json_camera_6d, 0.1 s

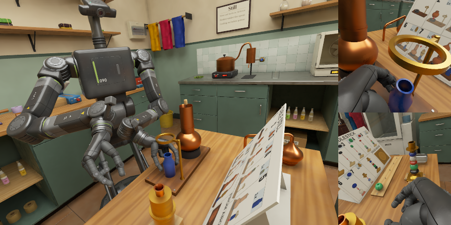R -142 168 423, 68 70 -19, -56 33 -76, 12, tips 15 28 124, 15 67 125, 7 44 74, -10 40 66, -21 39 60. L -2 200 625, 38 84 -38, -90 23 -38, 51, tips 15 -12 125, 24 -78 125, 7 -78 126, -10 -42 57, -22 -41 52. Base. Camera 446, -11 -94 -33
{"right": {"position": [-0.142, 0.168, 0.423], "rotation": [0.472, -0.627, -0.620, -0.557, 0.333, -0.761], "gripper": 0.012, "thumb": [0.015, 0.028, 0.124], "index": [0.015, 0.067, 0.125], "middle": [0.007, 0.044, 0.074], "ring": [-0.010, 0.040, 0.066], "little": [-0.021, 0.039, 0.060]}, "left": {"position": [-0.002, 0.200, 0.625], "rotation": [0.231, -0.482, -0.845, -0.895, 0.234, -0.379], "gripper": 0.051, "thumb": [0.015, -0.012, 0.125], "index": [0.024, -0.078, 0.125], "middle": [0.007, -0.078, 0.126], "ring": [-0.010, -0.042, 0.057], "little": [-0.022, -0.041, 0.052]}, "base": [0.000, 0.000, 0.000]}

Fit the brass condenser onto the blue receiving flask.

{"right": {"position": [-0.142, 0.168, 0.423], "rotation": [0.473, -0.627, -0.619, -0.558, 0.331, -0.761], "gripper": 0.023, "thumb": [0.015, 0.016, 0.126], "index": [0.015, 0.079, 0.127], "middle": [0.006, 0.045, 0.087], "ring": [-0.010, 0.040, 0.065], "little": [-0.021, 0.039, 0.059]}, "left": {"position": [-0.002, 0.199, 0.625], "rotation": [0.231, -0.482, -0.845, -0.895, 0.234, -0.379], "gripper": 0.055, "thumb": [0.015, -0.012, 0.124], "index": [0.024, -0.081, 0.125], "middle": [0.007, -0.082, 0.126], "ring": [-0.010, -0.041, 0.063], "little": [-0.022, -0.041, 0.055]}, "base": [0.000, 0.000, 0.000]}
